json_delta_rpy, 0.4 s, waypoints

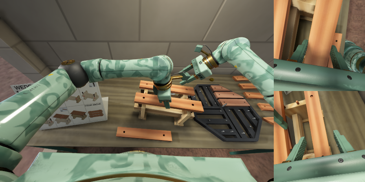R 489 -237 260, 8 58 -81, 99 -16 -1, 68. L 360 -144 223, -5 -37 -93, -99 14 0, 55. Base. Camera 118 1 617, 61 2 -80, 3 -100 0

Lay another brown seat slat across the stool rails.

{"right": {"position": {"x": -0.1, "y": 0.7, "z": 0.2}}, "left": {"position": {"x": -1.0, "y": -4.1, "z": -11.8}, "rotation": {"roll": -0.5, "pitch": 0.1, "yaw": -0.8}, "grip": 0.41}, "base": {"forward": -0.1, "left": -0.1, "turn_left": 0.0}}
